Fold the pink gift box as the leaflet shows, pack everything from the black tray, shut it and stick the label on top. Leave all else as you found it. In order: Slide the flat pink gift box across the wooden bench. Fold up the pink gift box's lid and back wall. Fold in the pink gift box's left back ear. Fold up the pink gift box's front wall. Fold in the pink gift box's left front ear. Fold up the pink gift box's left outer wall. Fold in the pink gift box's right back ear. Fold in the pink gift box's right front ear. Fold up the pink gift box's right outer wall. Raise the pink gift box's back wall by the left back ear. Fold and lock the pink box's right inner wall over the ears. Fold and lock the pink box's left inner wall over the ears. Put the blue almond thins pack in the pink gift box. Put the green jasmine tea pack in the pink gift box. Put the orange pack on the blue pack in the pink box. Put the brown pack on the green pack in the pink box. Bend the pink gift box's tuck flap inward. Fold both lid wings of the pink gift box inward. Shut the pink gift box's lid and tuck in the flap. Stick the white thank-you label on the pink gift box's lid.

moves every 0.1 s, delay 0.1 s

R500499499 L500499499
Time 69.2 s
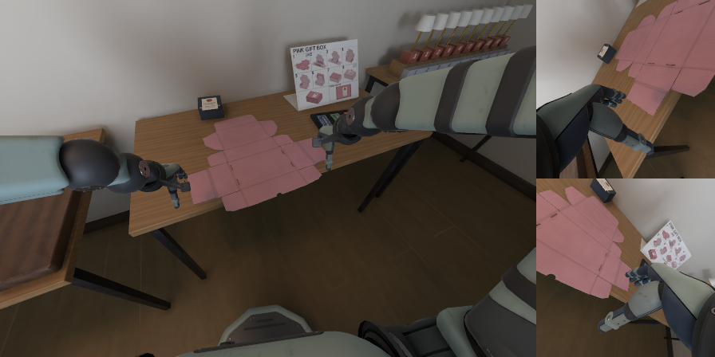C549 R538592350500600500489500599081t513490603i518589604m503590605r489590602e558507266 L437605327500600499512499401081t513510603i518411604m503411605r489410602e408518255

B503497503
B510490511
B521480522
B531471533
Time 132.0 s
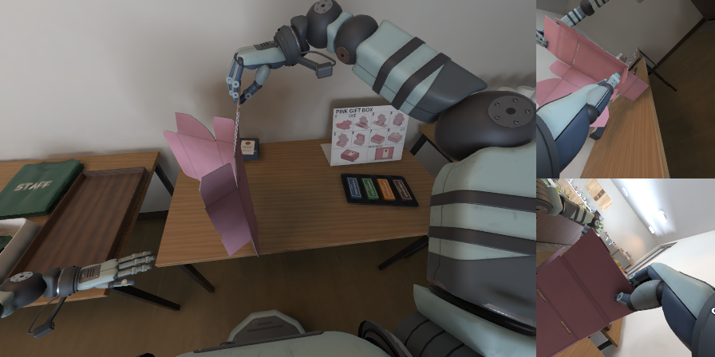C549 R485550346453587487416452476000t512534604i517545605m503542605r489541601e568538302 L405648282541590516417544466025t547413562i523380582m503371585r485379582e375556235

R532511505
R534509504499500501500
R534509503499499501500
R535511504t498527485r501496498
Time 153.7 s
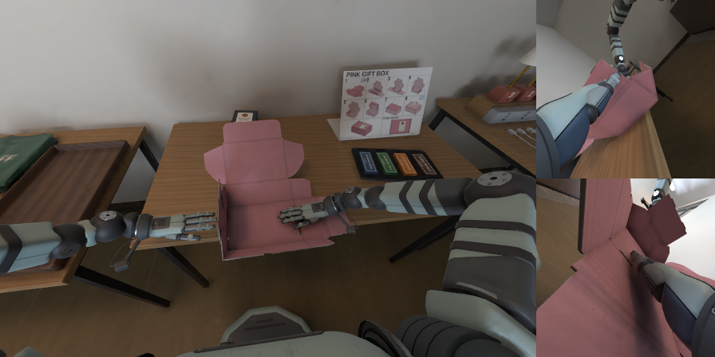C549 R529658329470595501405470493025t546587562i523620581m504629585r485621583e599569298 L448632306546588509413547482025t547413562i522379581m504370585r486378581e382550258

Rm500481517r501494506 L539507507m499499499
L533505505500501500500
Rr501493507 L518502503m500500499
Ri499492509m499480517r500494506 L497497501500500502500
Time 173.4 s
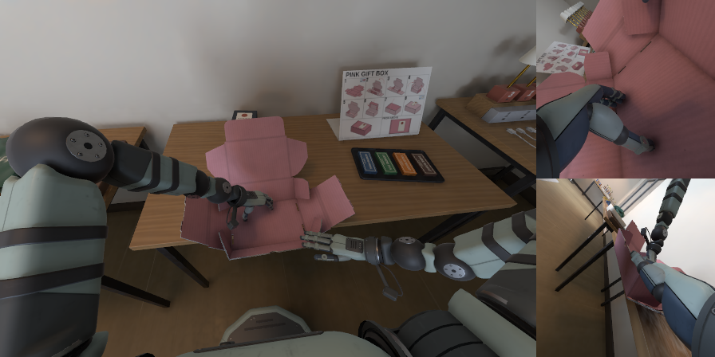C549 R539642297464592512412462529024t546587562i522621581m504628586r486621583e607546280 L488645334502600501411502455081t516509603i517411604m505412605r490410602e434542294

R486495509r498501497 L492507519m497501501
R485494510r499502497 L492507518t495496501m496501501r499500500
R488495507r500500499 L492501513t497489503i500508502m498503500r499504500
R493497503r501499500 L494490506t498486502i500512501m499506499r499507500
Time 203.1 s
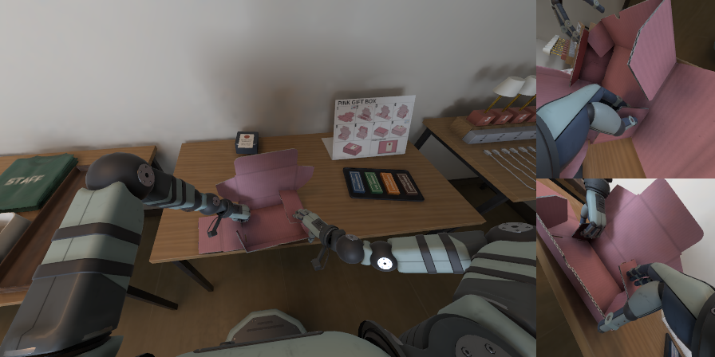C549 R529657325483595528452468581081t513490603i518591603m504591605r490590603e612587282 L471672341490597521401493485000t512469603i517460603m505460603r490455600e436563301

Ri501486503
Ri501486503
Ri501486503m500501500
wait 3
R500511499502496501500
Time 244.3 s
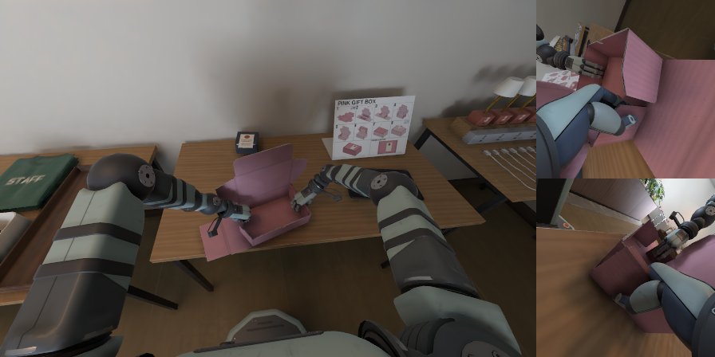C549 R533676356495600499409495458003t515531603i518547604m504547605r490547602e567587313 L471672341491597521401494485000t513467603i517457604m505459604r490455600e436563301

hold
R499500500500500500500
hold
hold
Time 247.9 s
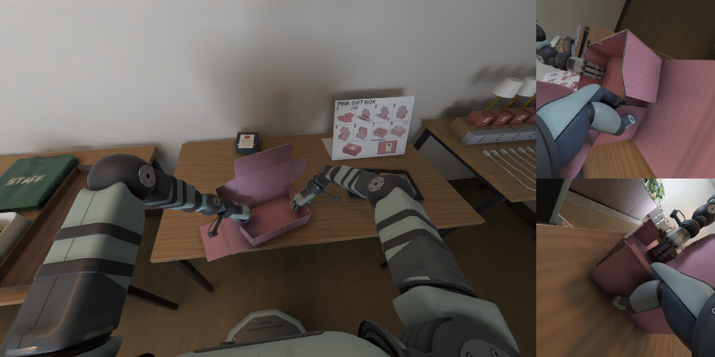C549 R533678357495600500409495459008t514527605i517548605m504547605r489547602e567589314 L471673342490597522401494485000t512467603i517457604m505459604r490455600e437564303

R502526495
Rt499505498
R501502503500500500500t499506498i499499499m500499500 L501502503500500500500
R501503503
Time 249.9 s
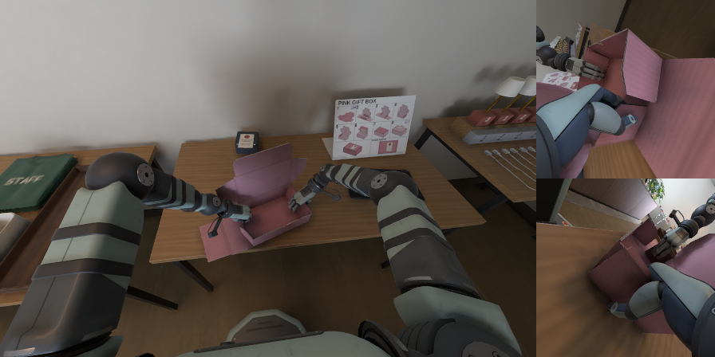C549 R533676356495600500409496459036t513516605i517564605m504564605r490561602e567586313 L472672340491597522401494485000t513467603i517457604m505459604r490455600e436563300

Rm500499500r500505500
Ri501499500r500501500
Rr500497500
Rm500498500
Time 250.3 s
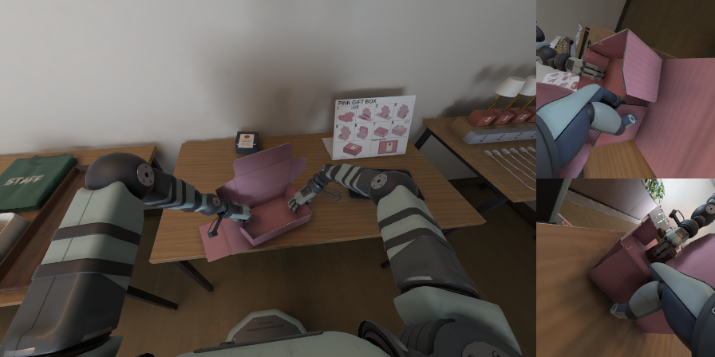C549 R533676356495600500409496459035t512516604i518563605m504564605r490566602e567586313 L472672340491597522401494485000t513467603i517457604m505459604r490455600e436563300

Ri500498500
hold
Ri500499501
Ri500499501
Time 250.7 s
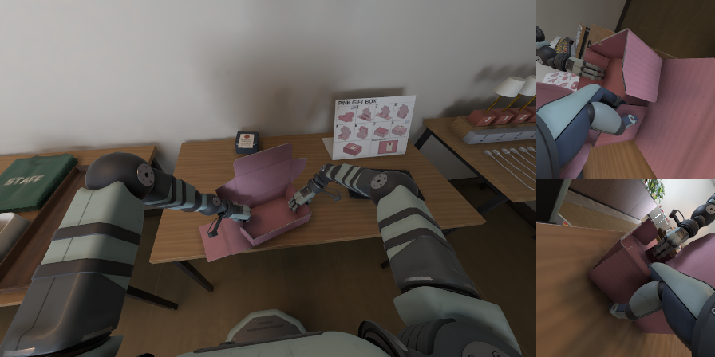C549 R533676356495600500409496459034t512516604i518563606m504563605r490563602e567586313 L472672340491597522401494485000t513467603i517457604m505459604r490455600e436563300

Lt502473485i499516491m499509495
Rm499499501
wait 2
Ri500500499
R500499499
Rm501500499
hold
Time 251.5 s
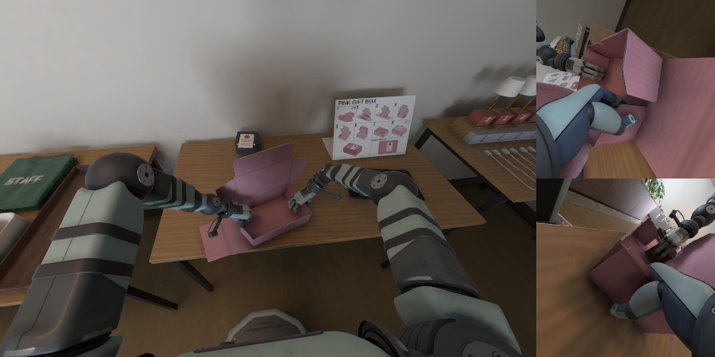C549 R533676356495600500409496459034t512516604i518562605m503562606r490563602e567586313 L472672340491597522401494485000t514467603i518457604m507459604r490455600e436563300

R500500498499500500500
R501500497497500500500
R502500497496500501500t500497500i500503500m500503499r500503500
R504498497497501502500
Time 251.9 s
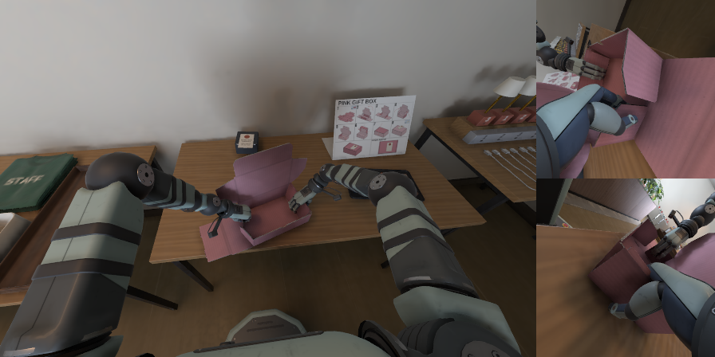C549 R533676356495600498409494459034t512516604i518563605m504563605r490563602e567587313 L472672340491597522401494485000t514467603i518457604m507459604r490455600e436563300

R505496497498501503500t500496500i500504500m500504500r500503500
R506495497499501503500t500496500i500504500m500504500r500503500
R506496497499501504500i500504500m500504500r500503500
R507496497499501504500t500496500i500503500m500504500r500505500
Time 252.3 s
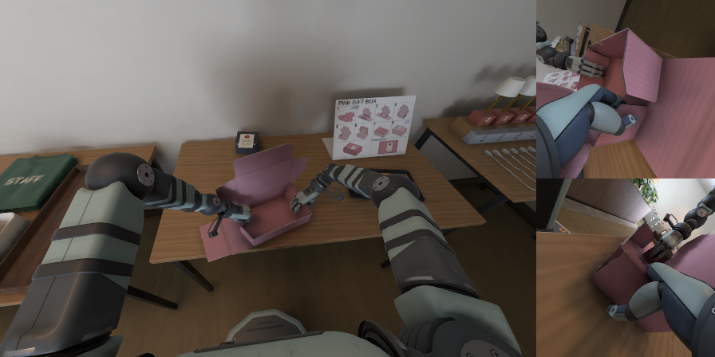C549 R535675355491599495409490460044t512512604i518568605m503569605r490568602e568588312 L472672340491597522401494485000t514467603i518457604m507459604r490455600e436563300

R506496496498502504500m500501500r500503500
R504496495499506503500t500495500i500503500m500503500r500505500
R504497493499510502500t500497500m500501500r500502500
R504498492499513502500t500494500i500505500m500505500r500504500
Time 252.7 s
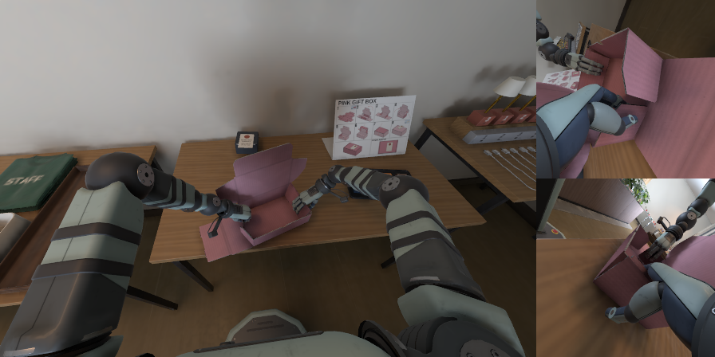C549 R537674354486599494407485466053t512507604i518572605m503573605r489574602e573588311 L472672340491597522401494485000t514467603i518457604m507459604r490455600e436563300

R503498491499515502500t500497500i500502500m500502500r500501500
R503498491500515501500t501495500i500504500m500505500r500503500
R503499491501516501500t501498500i500502500m500502500r500501500
R501499490501518501500t500495500i500505500m500504500r500503500
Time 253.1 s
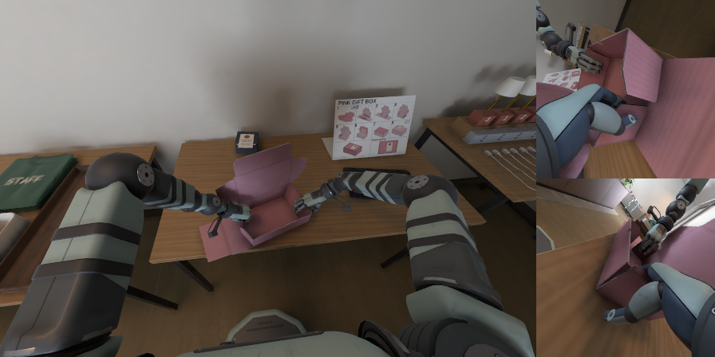C549 R538673350483598497402483486062t513502604i518576605m503577605r489579602e583583308 L472672340491597522401494485000t514467603i518457604m507459604r490455600e436563300

R500500490502519500500t500498500i500502500m500501500r501500501
R500500490502519500500t500496500i500504500m500503500r501502501
R499500489502520500500i500502500r501500501
R498500489502520500500t500496500i500503500m500504500r500501500e521502484 Lt503473485i499515492m498510494
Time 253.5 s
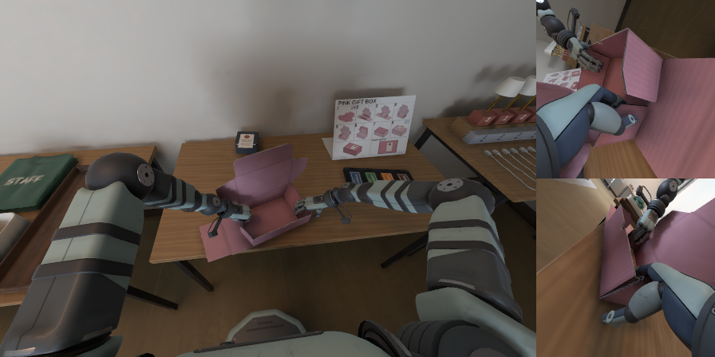C549 R538673347483598504402482512070t513498604i518581605m503580605r490584602e593580302 L472672340491597522401494485000t514467603i518457604m507459604r490455600e436563301

R497501491502520499500t500498500
R495501492502519498500r500499500
R493500494503519498500
R492500495503519498500r500496501
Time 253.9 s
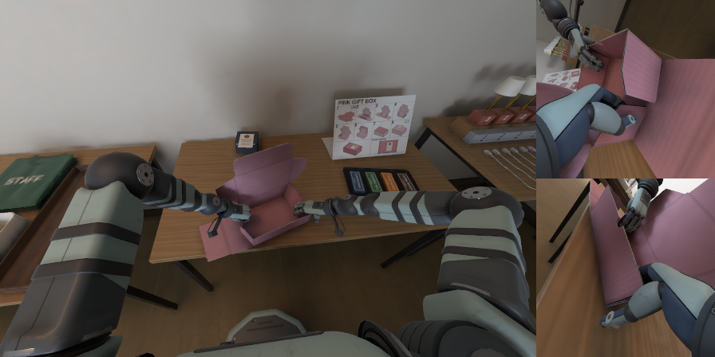C549 R536673344487598511409483538075t513496604i518583605m503583605r490586602e600580297 L471672340491597522401494485000t513467603i516457604m503459604r490455600e436562301

R492500495502519498500r499496501
R491501495502519498500
R490501496502520497500
R489500499502519497500r499497501
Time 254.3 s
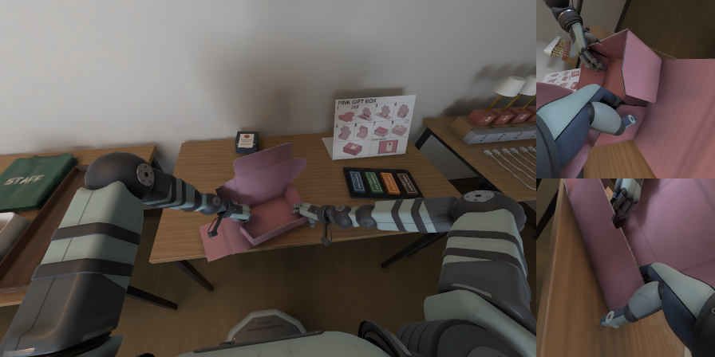C549 R533674342494598518423484561075t513496604i518583605m503583605r490584602e601581295 L471672340491597522401494485000t513467603i516457604m503459604r490455600e436562301

R489500500501519496500
R489501501501519496500e486507511
R491500502501515497500r500499500 Lt502473485i500516492m502509495
R494500503
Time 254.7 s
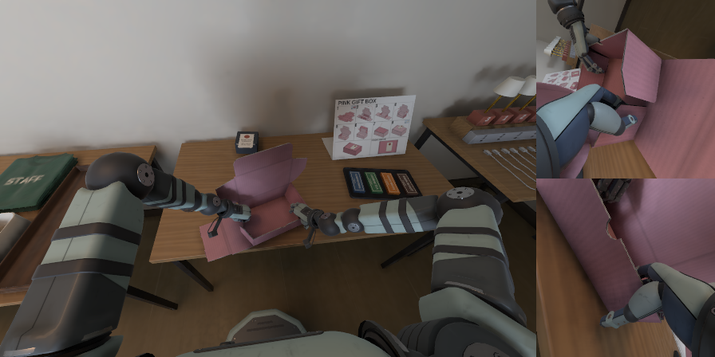C549 R530674342504598520441486580075t513496604i518583605m503583605r489582603e596583299 L472672340491597522401494485000t513467603i516457604m502459604r490455600e436563301

R497500504500502499500r500501499
R498500504
R498500504
R497500504r499501500
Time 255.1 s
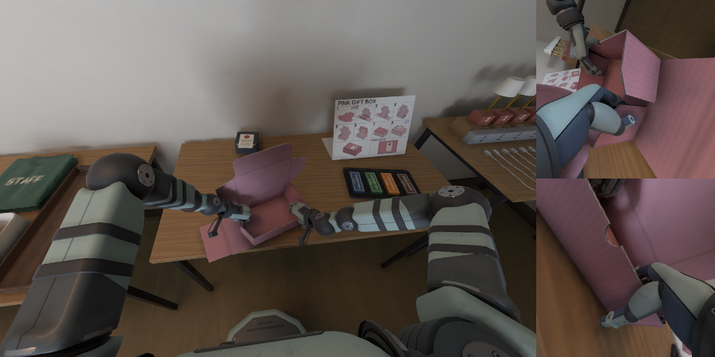C549 R528674344506598520444487582075t513496604i518583605m503583605r490582602e594584301 L471672341491597522401494485000t512467603i517457604m502459604r490455600e436563301

R497499503r499501500
Rr499501500
R499500500r500501500
hold
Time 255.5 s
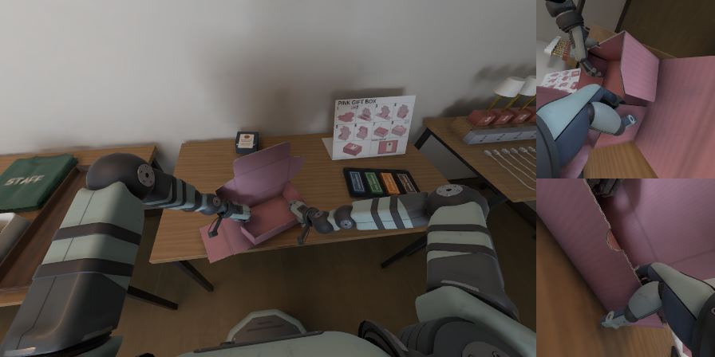C549 R528674345506598520444487582075t513496604i518583605m503583605r489583602e593584302 L471672341491597522401494485000t512467603i517457604m502459604r490455600e436563301

Rr500501500 Lt502473485m502510494
R498499498r499501500 L498504499
R495498497 L498505499
R493497496 L498506498m500509495
R493497496
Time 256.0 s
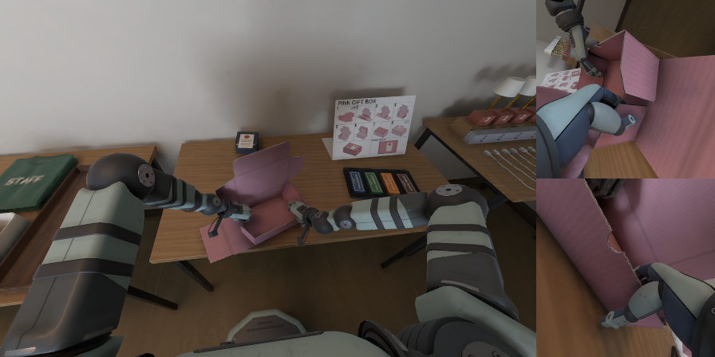C549 R527674345506598520444487582075t513496604i518583605m503583605r489584602e592584302 L471672341491597522401494485000t513467603i517457604m505459604r490455600e436563301

R494497497
R496499499
R498500501r501500500 Lt501473485m502510494
R499500502
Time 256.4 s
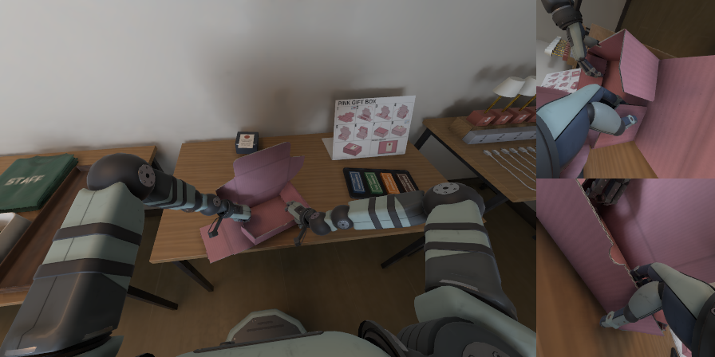C549 R525673344506598520444487582075t513496604i518583605m503583605r489584602e591584303 L472672341491597522401494485000t512467603i517457604m502459604r490455600e436563301

R498500502
R498500502
R498500502r500499500
R498500502
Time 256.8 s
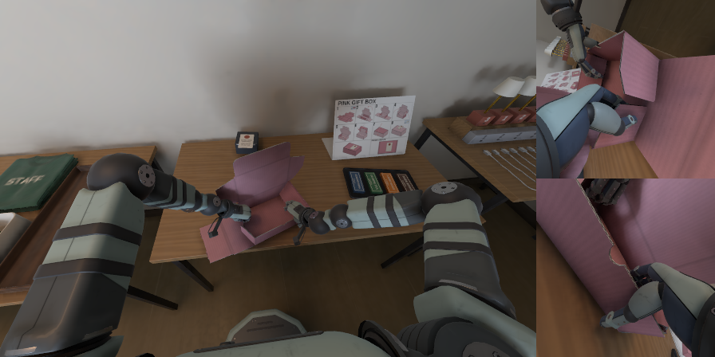C549 R524673345506598520444487582075t513495604i518583605m503583605r490584602e591584303 L472672341491597522401494485000t512467603i517457604m504459604r490455600e436563301

R498500503
Rr499500500
R499500501
R499500501
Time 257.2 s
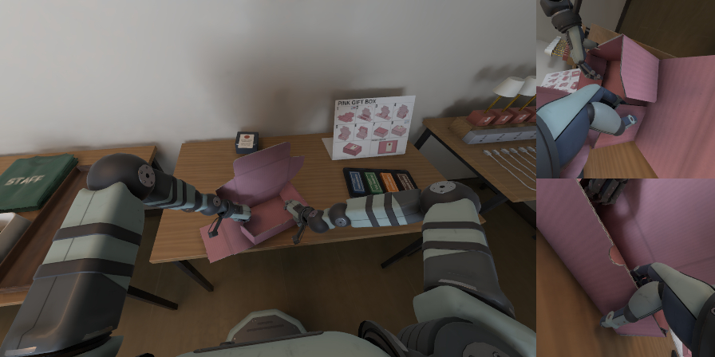C549 R524673346506598520444487582075t513495604i518583605m503583605r490583602e590584304 L472672341491597522401494485000t512467603i517457604m504459604r490455600e436563301

hold
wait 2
R500500500
R502499502
R504499503
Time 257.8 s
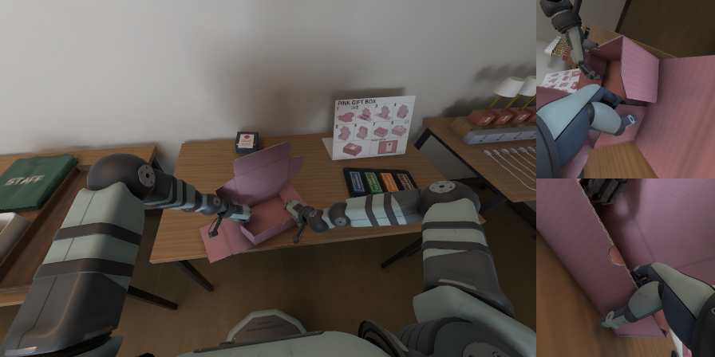C549 R524673346506598520444487582075t513495604i518583605m503583605r489583602e590584304 L472672341491597522401494485000t512467603i517457604m504459604r490455600e436563301

R505498503
R505498503
R505498503
R505498503
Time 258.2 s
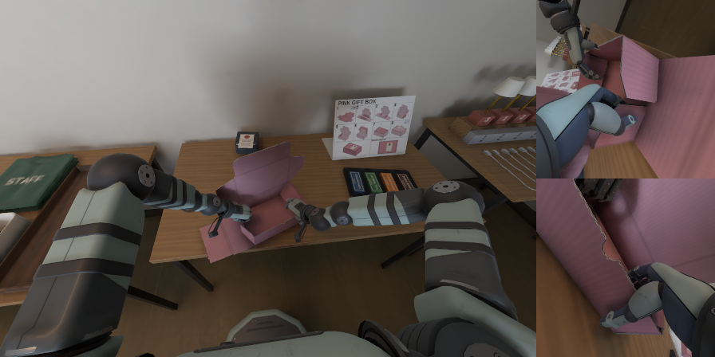C549 R526672347506598520444487582075t513495604i518583605m503583605r490584602e591583303 L472672341491597522401494485000t512467603i517457604m504459604r490455600e436563301

R505498503
R505499503
R505499503
R505498504
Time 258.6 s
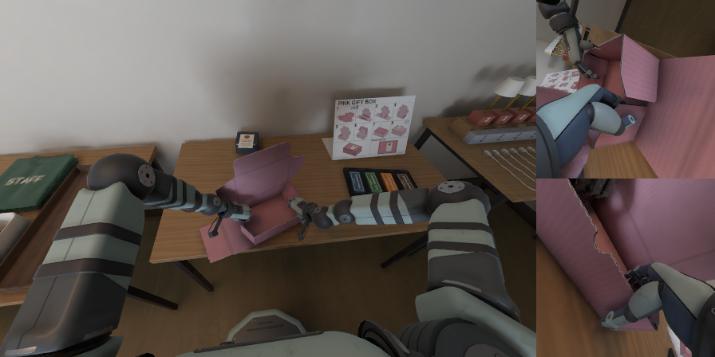C549 R528672348506598520444487582075t513495604i518583605m503583605r490584602e592582303 L472672341491597522401494485000t512467603i517457604m504459604r490455600e436563301

R505498504
R504498503
Rr498500500
hold
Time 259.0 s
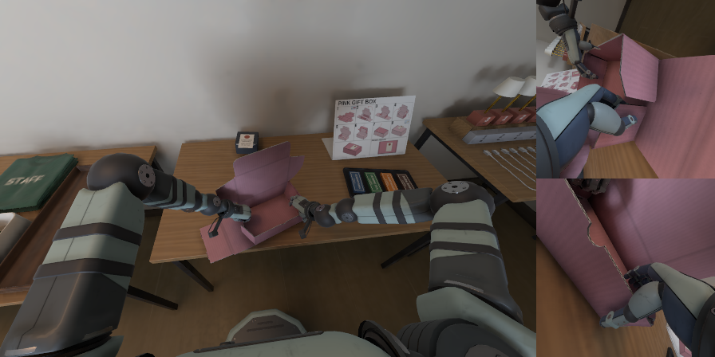C549 R530671349506598520444487582075t513495604i518583605m503583605r491584602e593581302 L472672341491597522401494485000t512467603i517457604m504459604r490455600e436563301

hold
Rr497500500
R501499501
R502499502
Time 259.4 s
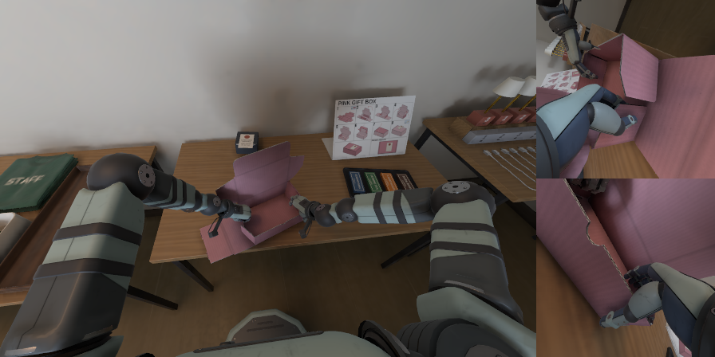C549 R530671349506598520444487582075t513495604i518583605m503583605r490584602e594581302 L472672341491597522401494485000t512467603i517457604m504459604r490455600e436563301

R503499502
R503499502
R503499502r497499501 Lt500474486i499517491
R503499502
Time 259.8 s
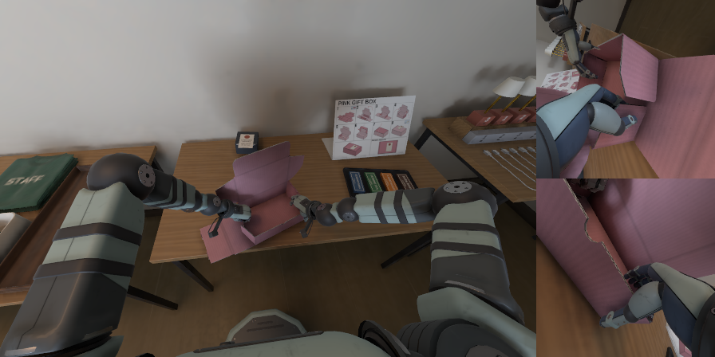C549 R531671350506598519443487581075t513495604i518583605m503583605r490584602e594581302 L472672341491597522401494485000t512467603i517457604m504459604r490455600e436563301

hold
hold
hold
R503501501r496498500
R503503501
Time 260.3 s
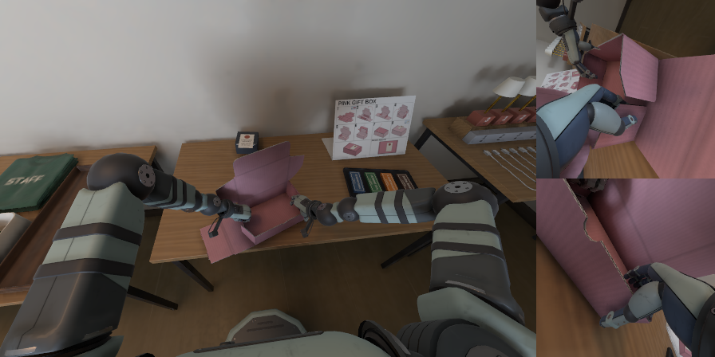C549 R531671350506598519443487581075t513495604i518583605m503583605r490584603e594581301 L472672341491597522401494485000t512467603i517457604m504459604r490455600e437563301

R503504501
R502505501r496498500
R502506501
R503507501r496498500
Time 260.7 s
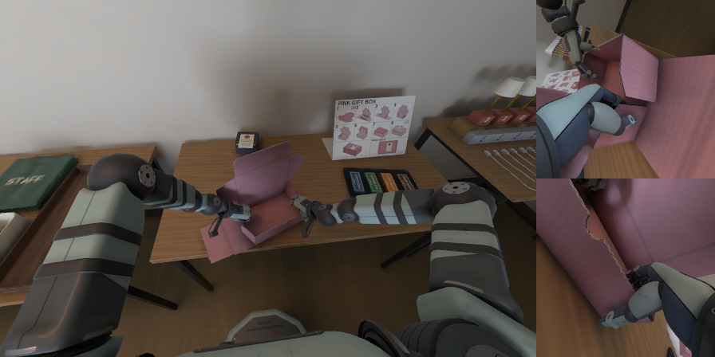C549 R531672350506598520443487581075t513495604i518583605m503583605r490584602e594582302 L472672341491597522401494485000t512467603i517457604m504459604r490455600e437563301

R503507501
R500500500500500500500 L500500500500500500500
R501500501500501500500r496497501
hold
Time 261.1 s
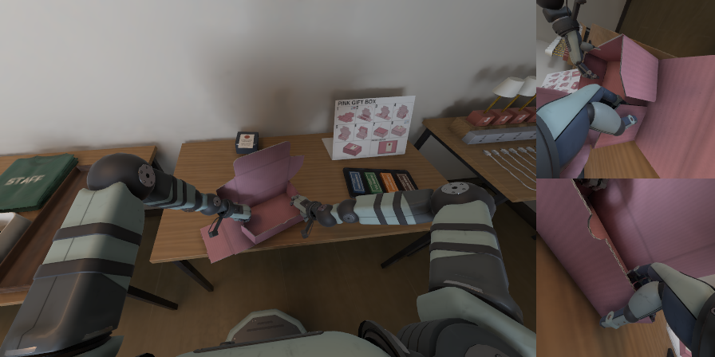C549 R531672350506598521443486581075t513495604i518583605m503583605r488584602e594582302 L472672341491597522401494485000t512467603i518457604m504459604r490455600e437563301

R501500499
hold
Rr499497501
hold
R502500499 L499503499
Rr499497501 L499504499
